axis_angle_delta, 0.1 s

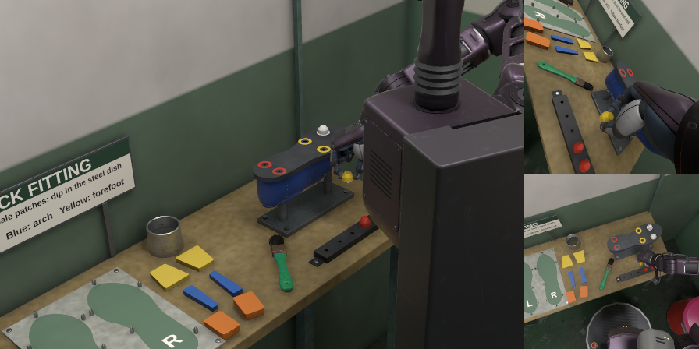R 407 -38 145, 1 0 -100, 56 83 0, 9, tips 12 24 104, 13 53 106, 6 38 53, -8 34 48, -18 35 44. Base. Camera -838 569 959, 82 -28 -50, -35 -93 -5

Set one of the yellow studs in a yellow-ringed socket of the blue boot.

position: 2.8 0.4 4.4; rotation: -0.03 0.00 1.00 8.0; gripper: 0.0; thumb: 0.1 1.6 -0.5; index: 0.2 -1.6 -0.5; middle: 0.0 -0.1 0.1; ring: 0.0 0.0 0.1; little: 0.0 0.0 0.0
base: 0.0 0.0 0.0
